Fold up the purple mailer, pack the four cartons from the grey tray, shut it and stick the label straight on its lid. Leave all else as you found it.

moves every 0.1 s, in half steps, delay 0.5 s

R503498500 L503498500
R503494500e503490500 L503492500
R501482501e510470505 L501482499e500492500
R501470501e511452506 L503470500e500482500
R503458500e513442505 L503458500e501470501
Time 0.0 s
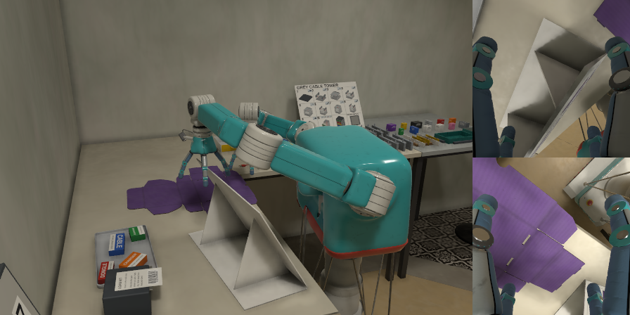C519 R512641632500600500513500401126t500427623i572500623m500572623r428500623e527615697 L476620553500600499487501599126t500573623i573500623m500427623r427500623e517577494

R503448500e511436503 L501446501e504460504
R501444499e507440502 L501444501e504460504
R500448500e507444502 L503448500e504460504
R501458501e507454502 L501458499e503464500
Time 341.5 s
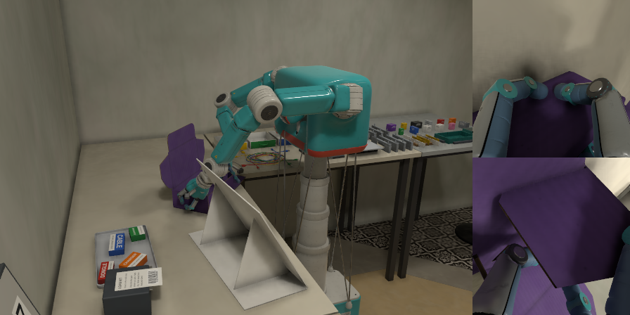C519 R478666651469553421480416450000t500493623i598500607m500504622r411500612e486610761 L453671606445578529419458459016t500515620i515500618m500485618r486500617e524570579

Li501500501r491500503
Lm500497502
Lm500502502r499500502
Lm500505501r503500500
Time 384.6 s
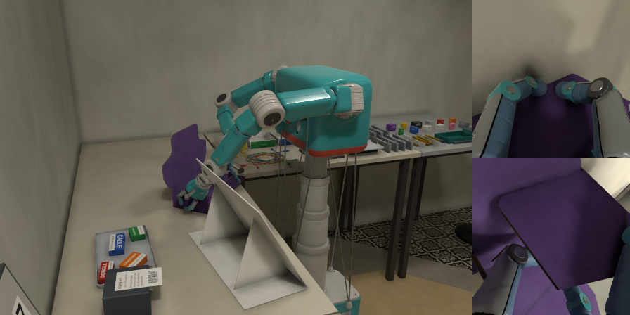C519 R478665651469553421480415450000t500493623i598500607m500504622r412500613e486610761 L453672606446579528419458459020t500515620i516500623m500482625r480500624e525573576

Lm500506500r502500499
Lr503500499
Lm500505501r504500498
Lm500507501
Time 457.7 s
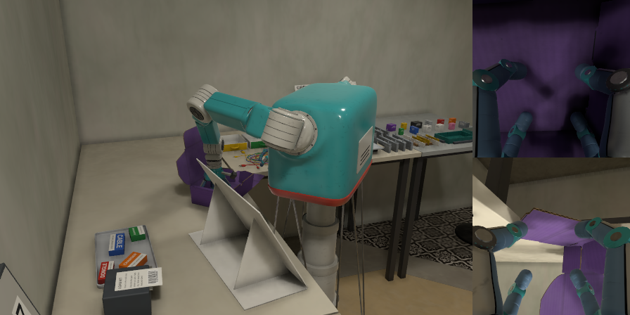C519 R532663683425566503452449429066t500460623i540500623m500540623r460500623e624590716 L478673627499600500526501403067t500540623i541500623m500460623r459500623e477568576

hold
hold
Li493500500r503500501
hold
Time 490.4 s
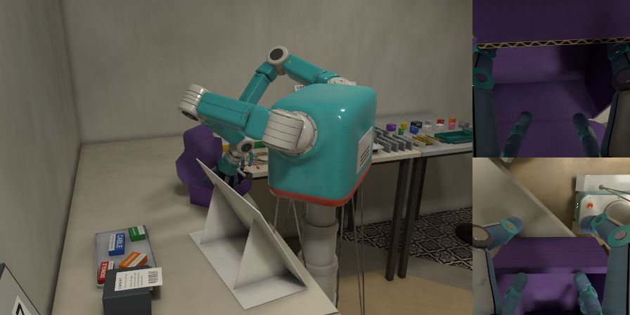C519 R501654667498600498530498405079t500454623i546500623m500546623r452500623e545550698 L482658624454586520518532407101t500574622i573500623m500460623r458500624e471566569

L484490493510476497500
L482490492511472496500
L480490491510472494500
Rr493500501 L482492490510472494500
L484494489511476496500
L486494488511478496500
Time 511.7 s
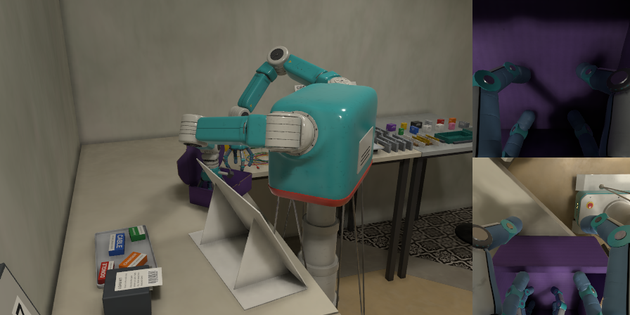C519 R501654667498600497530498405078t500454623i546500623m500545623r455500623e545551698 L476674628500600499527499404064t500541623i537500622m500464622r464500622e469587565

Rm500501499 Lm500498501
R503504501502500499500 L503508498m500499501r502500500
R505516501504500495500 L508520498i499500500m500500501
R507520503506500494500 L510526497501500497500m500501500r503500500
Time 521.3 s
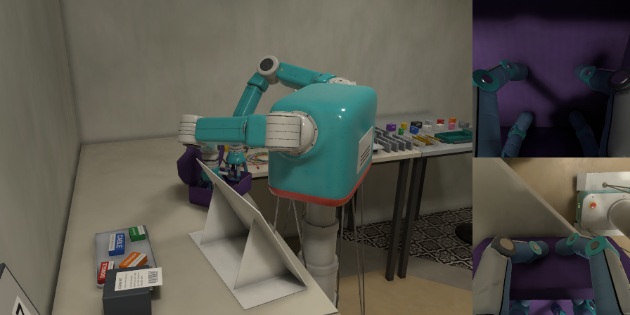C519 R498667659499600500528500404010t500487619i515500619m500510619r489500619e535559690 L475674629499600501528501404066t500540623i540500623m500460623r464500623e468588564

R505514509t500483504i516500504m500521504r480500504 Lr499500501
R505510509t500484504i518500504m500522504r479500505 Lr498500501
R506502506t500494502i508500502m500516502r484500503 Li508500501r497500501
R505500504t500499500i502500500m500505500r490500501 Lr496500501
R503500505i499500500m500498500 Lr495500501
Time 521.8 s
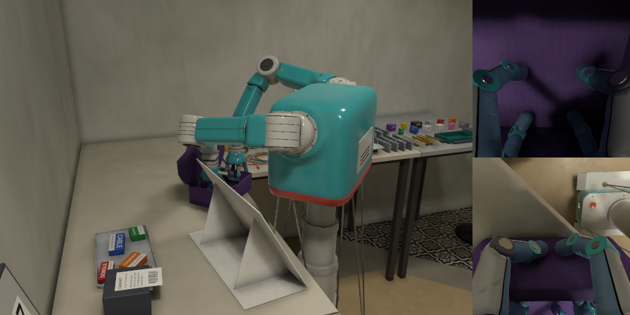C519 R498668660499600500527500404013t500485619i515500619m500511619r488500618e535559690 L475673629500600501528501404066t500540623i540500623m500460623r465500623e468588564

R503500505m500495500r499500500 Lr494500501
R504498507t500501500m500494500r503500500
R504498507r507500499 Lr492500502
R501500506m500494499
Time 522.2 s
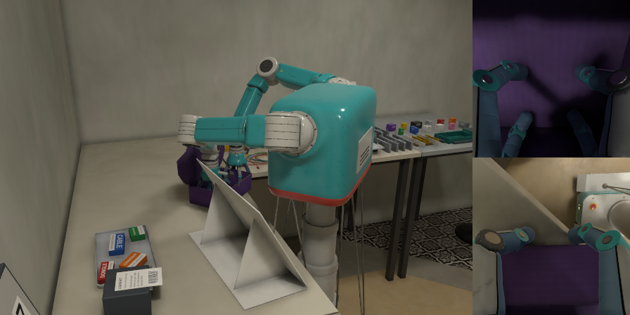C519 R499669661500600500527500404052t500469624i531500623m500535623r464500624e535560690 L475674629500600501528501404066t500540623i540500623m500460623r465500623e468587564

R500502504m500494499 Lr491500502
R501504502r504500500 Lr490500502
R500504500m500495499r504500500 Lr489500502
R500506500r504500500 Li508500502r488500502
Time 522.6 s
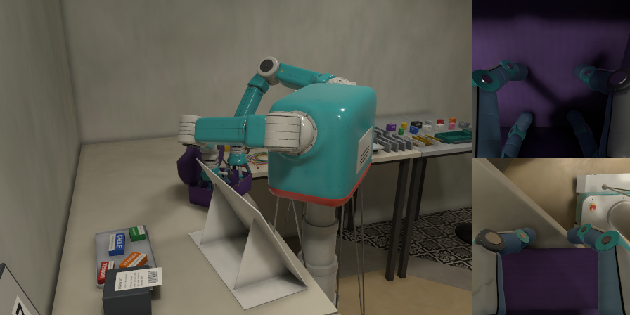C519 R499669662500600500527500404049t500470623i530500623m500533624r465500624e536560691 L475674629500600500528501404066t500540623i540500623m500460623r465500623e468587564

R501506502m500496499 Lr487500501
R501506502m500497499r503500500 Lr486500501
Li509500502r486500501
Rm500498499 Lt500500501r488500501
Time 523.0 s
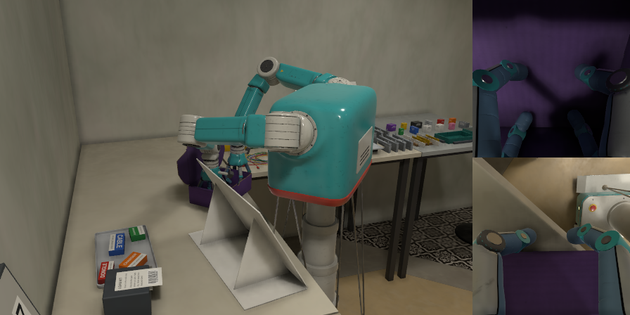C519 R499670662500600500527500404046t500470623i530500623m500530624r468500623e536560691 L475674629499600500528501404066t500540623i540500623m500460623r465500623e468587564

Lr489500501
Rm500499499r502500499
Rm500499500
Lm500500499r493500501
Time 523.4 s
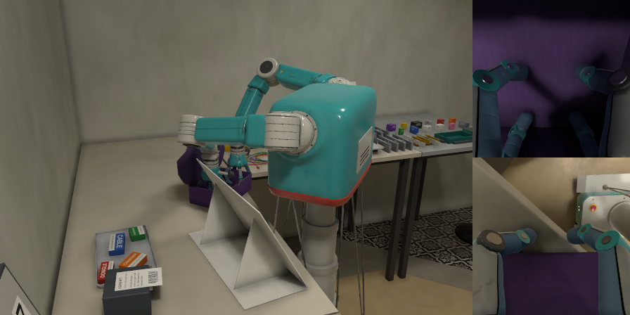C519 R499671662500600500527500404044t500470623i530500623m500528623r470500623e535561691 L476673629499600500528501404066t500540623i539500623m500460623r460500623e468587564

R502500503t500496500i504500500m500504500r498500499
R503494505505500504500t500487500i512500500m500514500r487500500 Lr494500502
R503486505511498510500t500479500i520500500m500525500r476500499e497482490 Lt500501500i510500501m500500501r495500501
R500482504512496512500t500481500i519500500m500528499r473500499e501478495 Lm500500501r495500502
R500482504510498513500m500517500r477500498e503482498 Lr496500501
R502482503510498513500m500508499r490500499e505486501 Lr497500502
R502482503510498513500r502500501e508488505
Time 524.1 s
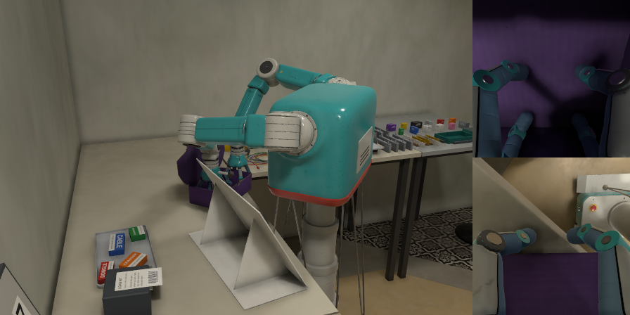C519 R499671662499600501527501404049t500468623i532500623m500531623r469500623e535560691 L476673629500600500528500404066t500540623i539500623m500461622r457500623e468587565

R502482503510496513500m500499500r507500501e505496504 Lr498500502
R502482503513496513500m500497500e507496508
R502484503511500514500m500495500e509502511 Lr499500502
R502482503510500513500m500494501e510504513 Li511500502
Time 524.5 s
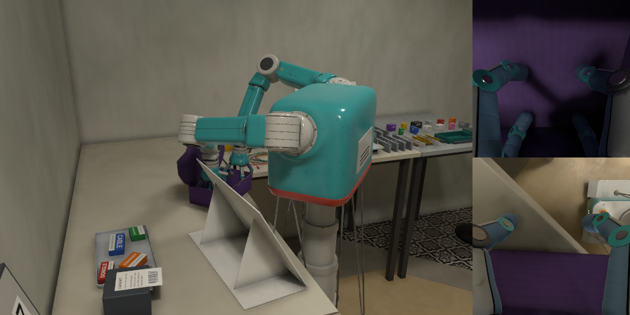C519 R499668664491599508528510405094t500448623i550500624m500556623r443500623e536557690 L476673629499600500528500404066t500540623i539500623m500460623r457500623e468587565

R502480503510500513500m500493501e510504513 Lr500500502
R502482503510502513500m500493501e510506513 Lr500500501
R503482505510502513500m500493501e509508511 Lr501500501
R503482505512500512500m500492501e507508512
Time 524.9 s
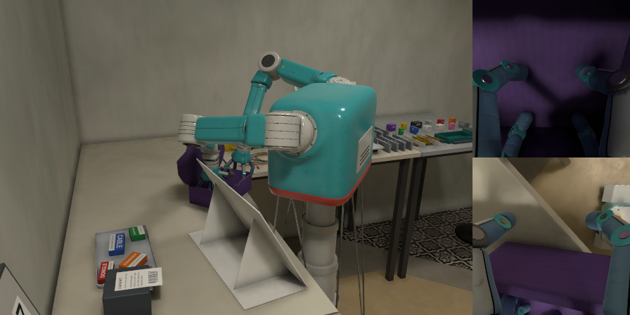C519 R500664665479596517528523407099t500447623i552500623m500559622r446500623e538555692 L476673629499600500528501404066t500540623i539500623m500460623r457500623e468587565

R505480504513500513500e506510510 Lr502500501
R505482504510502513500m500492500e506512510
R505488501505510509500m500491500e507522512 Lr503500501
R507494503502516503500e506526515
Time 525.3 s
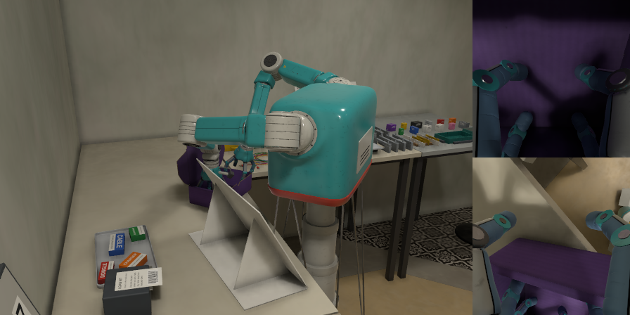C519 R500660665469592525524532408096t500447623i552500623m500557623r447500623e540556695 L475673629498600500528501404066t500540623i540500623m500460623r458500623e468587565

R507498503502520499500m500491500e505534513
R507500503502520499500e504534511 Lr504500501
R507502503501512497500
Rm500492501
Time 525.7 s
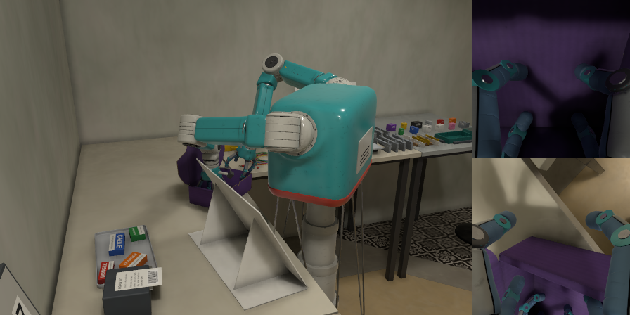C519 R500656666461586532518541411095t500447623i552500623m500555623r447500623e541559697 L475673629499600500528501404066t500540623i540500623m500460623r458500623e468587564

R502500503500502500500 Lr505500501
hold
hold
R499504503503498501500e502514503 Lt500499500r506500500
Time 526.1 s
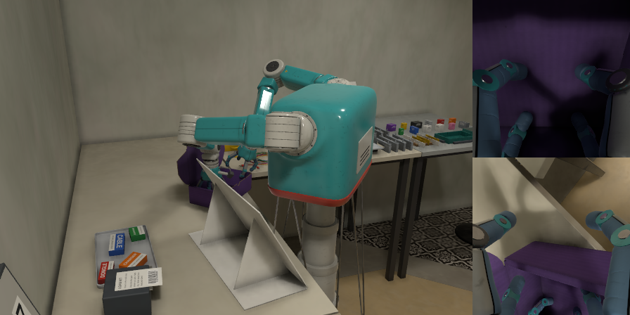C519 R502656666465586538505542409093t500447623i552500623m500553623r447500623e542565699 L475673629499600500528501404066t500540623i540500623m500460623r458500623e468587564

R500506504505498504500e500522504 Li509500502
R502506503506500506500e499522503
R501506502506500506500e498522501 Lr506500500
R502508503505500504500e502528503 Lr506500500
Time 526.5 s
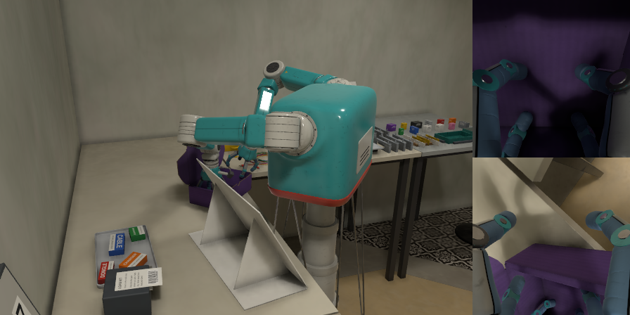C519 R502656666466586538504542409093t500447623i552500623m500553623r447500623e542565700 L475673629499600500528501404066t500540623i540500623m500460623r458500623e468587564

R501506506506500506500m500496501e505524504 Lr507500500
R502506503506500506500e505532504 Lt500501500
R502506503505500504500m500496501e504530502
R502506503504500502500m500497500e500516500 Li508500501
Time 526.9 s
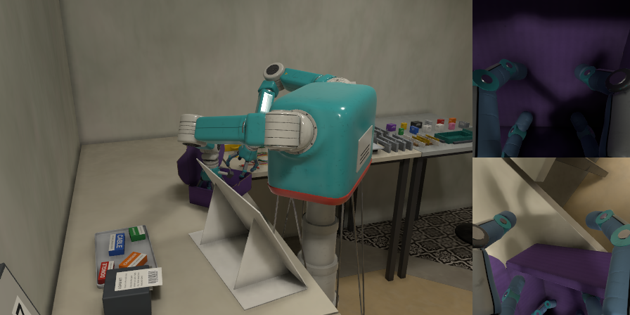C519 R502657666462583540503544410091t500447623i552500623m500551623r447500623e542570700 L475673629499600501528501404066t500539623i541500623m500460623r459500623e468587564

Re500510500
Rm500497500 Li507500502r508500501
Rm500497500
Rm500498500
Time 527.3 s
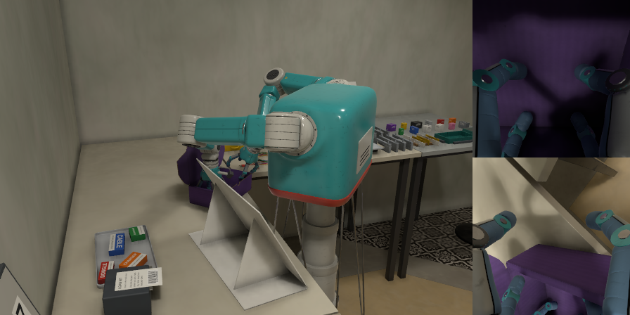C519 R502657666459580543500547412090t500447623i552500623m500551624r447500623e544575702 L475673629499600500528501404066t500540623i541500623m500460623r459500623e468587564

Li506500502r508500500
hold
R501506502m500498500 Lt500499500
R501508502e506516506 Li505500502
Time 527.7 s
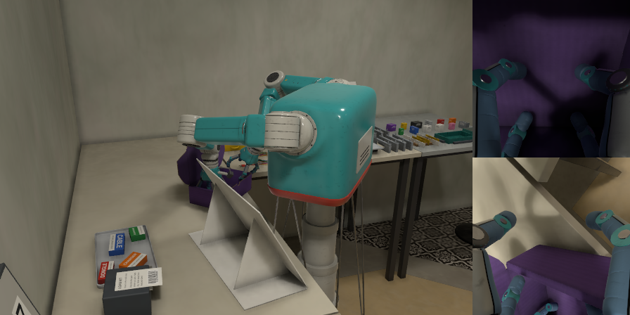C519 R502658666458579544499548412091t500447623i552500623m500552623r447500623e544576702 L475673629499600501528501404066t500540623i541500623m500460623r459500623e468587564

R501510502e509526507 Lr509500500
R501510502m500499500e507526503
R501510502502498499500e509522507
R501510502e508520505
R501512502m500499500r502500501e507522503 Li504500502
R501514502r504500501e507522503 Li504500501
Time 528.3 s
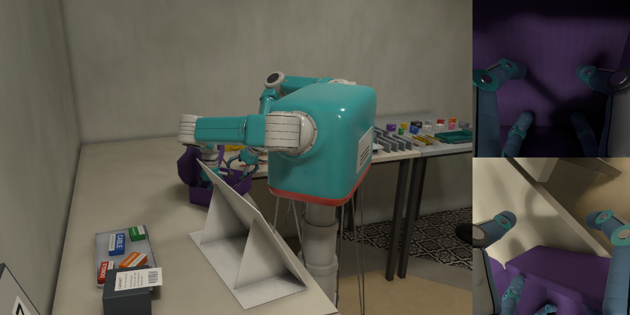C519 R502659666458579544499548412091t500447623i552500623m500552623r447500623e545579703 L475673629499600501528501404066t500540623i541500623m500460623r459500623e468587564

Re503514501
Rr508500501 Lr510500499
Rm500500501r509500501 Li503500501
Rr510500502 Li503500502
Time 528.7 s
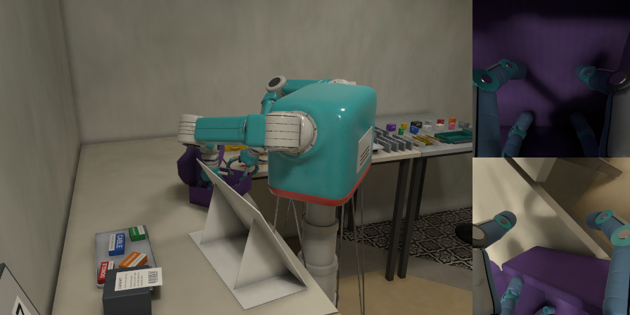C519 R502660666457579544499549413092t500447623i552500623m500552623r444500622e547583704 L475673629499600501528501404066t500540623i541500623m500460623r459500623e468587564

Rr511500502
Rm500499500r512500502 Lr505500500
Rr513500502 Li502500502r502500501
Rr513500501 Lr500500501
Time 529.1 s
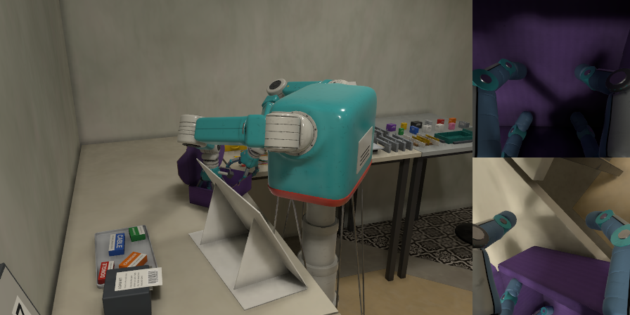C519 R502661666457579544500549413091t500447623i552500623m500552623r442500622e547585704 L475673629499600501528501404066t500540623i541500623m500460623r459500623e468587564

R502500503r514500501e503506501 Lr499500501
R502494503501502495500r515500501e504506502 Lr497500501
R502490503e505510501 Lt500500501r496500501
R502488503502502496500m500496500r513500501e505504504 Lr495500501
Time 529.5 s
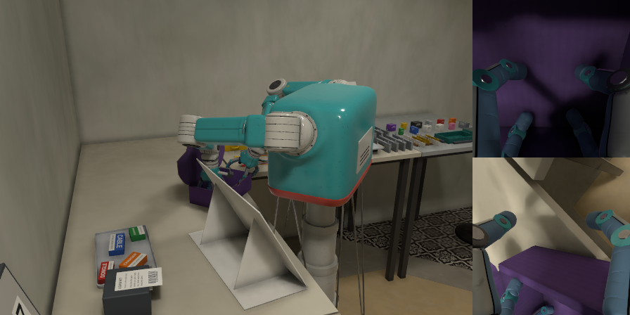C519 R502661666456579544500549413093t500447623i552500623m500553624r443500623e547585704 L475674629500600501528501404066t500540623i541500623m500460623r467500622e468588564

R502486503502500496500r512500500e501496502 Lr494500501
R502486503502502496500m500495500r509500500e499498498 Lm500499500r493500501
R505490501503512498500m500494500e491502493 Lr492500501
R506496499504518502500m500493500r497500500 Lr492500501
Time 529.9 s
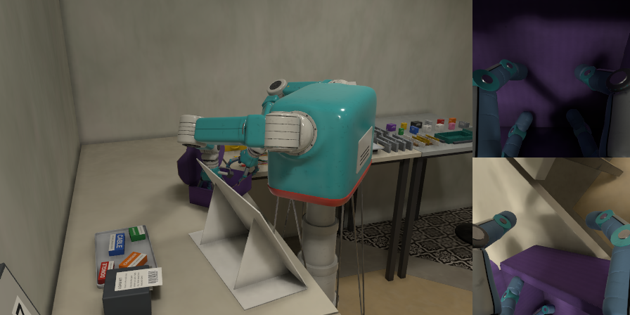C519 R502660666458579544500549413095t500447623i552500623m500555623r446500623e548586704 L475674629500600501528501404065t500539623i540500623m500461623r466500623e468587564

R504502500501512502500r491500500 Lt500501500r491500501
R503506501500504500500m500493500r490500500 Lr491500501
R501504502m500493500r493500499 Li504500501r491500501
Lr491500501
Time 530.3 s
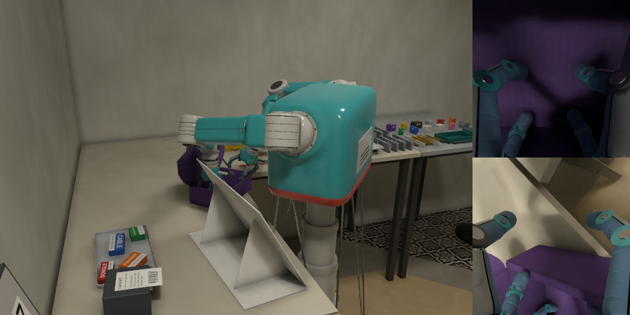C519 R503657666460579547499550414096t500447623i552500623m500556623r457500624e547586704 L475673629500600500528500404065t500539623i540500623m500461623r465500623e468587564

Lt500501501r490500502
Li506500502
Lr490500502
Lr489500502
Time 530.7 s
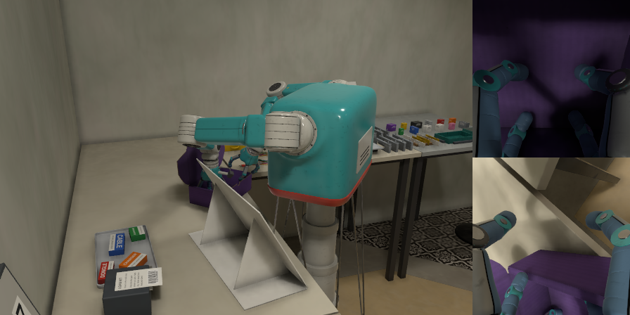C519 R504658666463578550492551414093t500447623i552500623m500553623r449500624e546588703 L476674629500600500528500404066t500540623i538500623m500460623r463500622e468588564

Rm500495501
R499500503498498497500 Li507500502
R499500505496496493500 Li507500501
R499502505495496491500 Li508500501r488500501
R499502503493498492500
R499502503493498492500 Lm500501500
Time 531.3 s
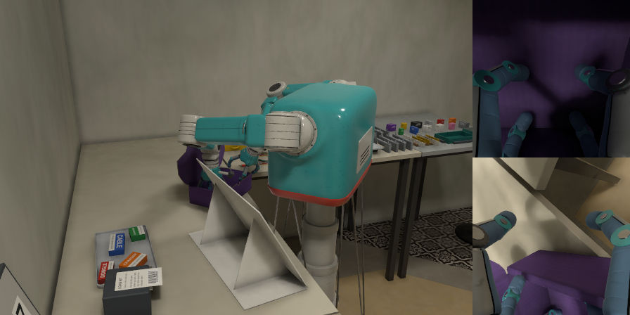C519 R504658666463578550492551414092t500447623i552500623m500553623r447500623e546588703 L476673629500600500528500404066t500539623i538500623m500460623r462500623e469587565

R500504504495498491500 Li508500501
R499506503494498490500 Lr490500501
R499508503493498488500m500495500r500500501 Li509500501r491500502
R499510503493498488500 Lt500502500r492500502
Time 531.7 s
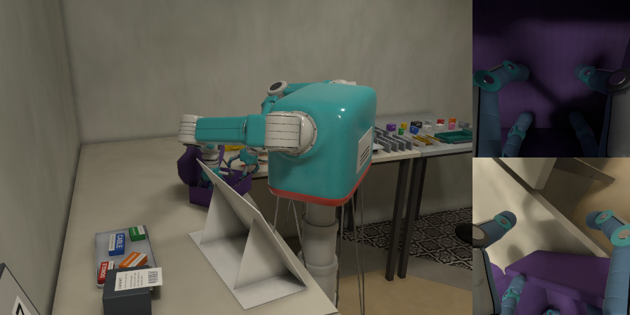C519 R503658666465581547495548413092t500447623i552500623m500552623r447500623e548587704 L476673629500600500528500404066t500539623i538500623m500460623r461500623e469587565

R499512503495498487500 Lr493500502
R499512503496498489500r501500502
Li509500502r494500502
hold
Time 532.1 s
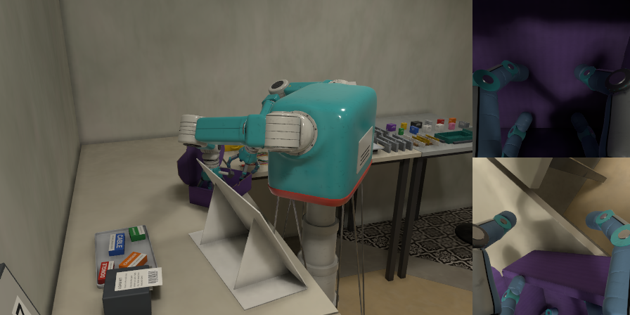C519 R503658667468585543498544410092t500447623i552500623m500553623r447500622e549585705 L476673629499600500528500404066t500539623i539500623m500460623r458500623e469587565

Lr495500502
Rm500496500r502500503 Lt500502501i510500502r496500502
hold
Lr497500502
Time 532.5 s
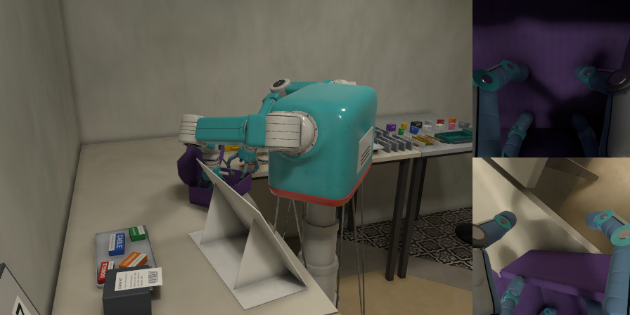C519 R503658667470587539500541409092t500447623i552500623m500553623r446500622e550585706 L476673629499600500528501404065t500539623i539500623m500461623r458500623e469587565

Lr497500501
R499516505501496490500
R497516507501494490500 Li511500501r498500501
R497518507499492491500
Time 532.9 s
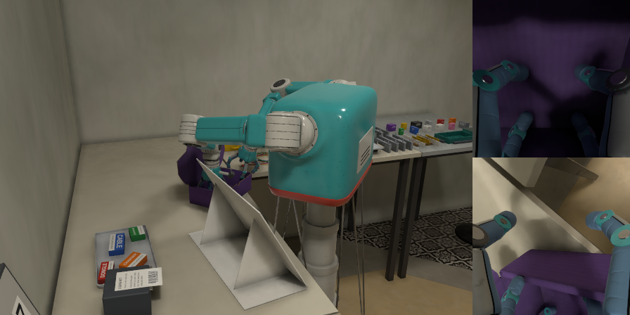C519 R503658666470587539500541409092t500447623i552500623m500553623r446500623e550585706 L476673629498600500528501404066t500540623i539500623m500461623r458500624e469587565

R499520505499492491500r502500501 Lr499500501
R499520505500492488500
R499520505500492488500m500494501 Lr500500501
Rm500493501 Lt500503500i511500502
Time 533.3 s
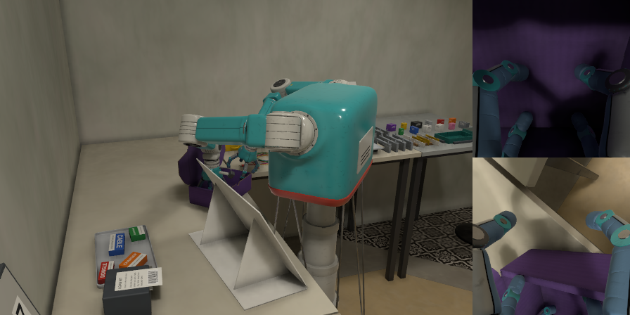C519 R503658667469587539501541409093t500447623i552500623m500553623r447500623e551585707 L476673629499600500528501404065t500540623i539500623m500461623r458500624e469587565

Rm500492501r500500502 Lr501500501
Rm500491501
Rr499500502 Li511500502r502500501
Rm500490501 Lt500501500
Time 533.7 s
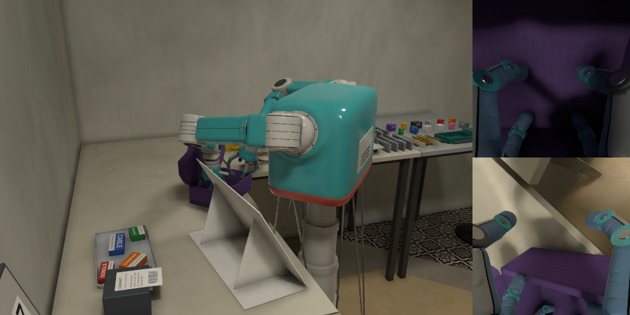C519 R503658667467587537505541409095t500447623i552500623m500555623r448500623e552584708 L476673629499600500528501404065t500540623i539500623m500461623r458500624e469587565

hold
R501520502503498489500m500489500 Lr502500500
R503518501506498494500r498500501 Lt500499500r503500500
R503514501509500499500m500489500
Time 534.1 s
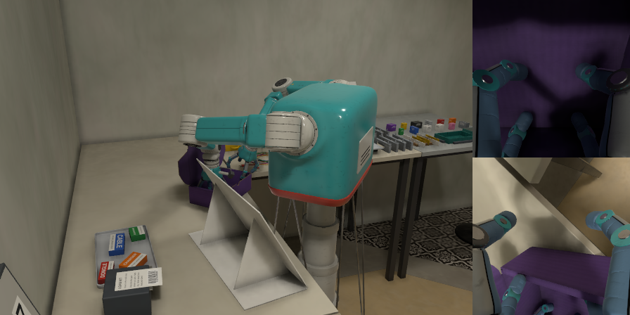C519 R503658667467587537506541409095t500447623i552500623m500555623r448500623e552584708 L476673629499600501528501404067t500541623i540500623m500461623r458500623e468587565

R504510500513500502500m500489501 L504524495499500498500
R504506500514500503500m500489501e483508487 Li510500501
R505502501513502506500 Lt500498500r503500501
R505496504512502509500r501500500 L507524496r503500501
R503498505r501500499 Li509500501
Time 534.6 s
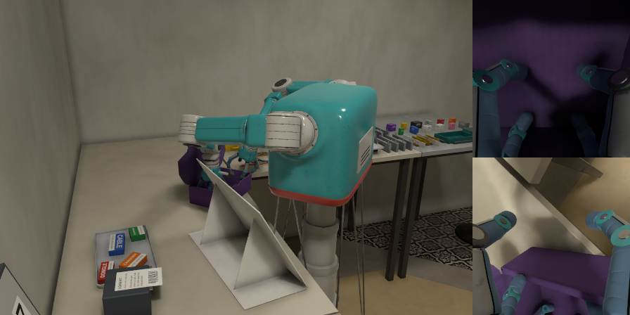C519 R503658667465585539504542409094t500447623i552500623m500555623r448500624e551585707 L476673629499600501528501404067t500541623i540500623m500461623r459500623e468587564

hold
Lt500497500i508500501r504500501
hold
hold
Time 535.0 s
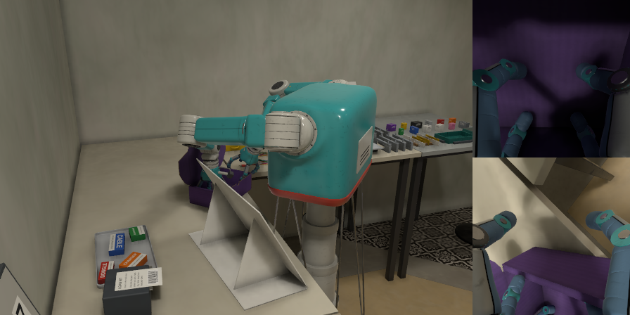C519 R504658666461580546499549413092t500447623i552500623m500552623r446500624e549587705 L475673629500600501528501404067t500541623i541500623m500461623r459500623e468587564

R500504504500500496500
R499506505495498491500m500491501 Lt500496500i507500502r504500502
R499506505494498490500 Lm500499500
R500506507496498489500
R500508507496498489500m500493501 Li506500502r504500501
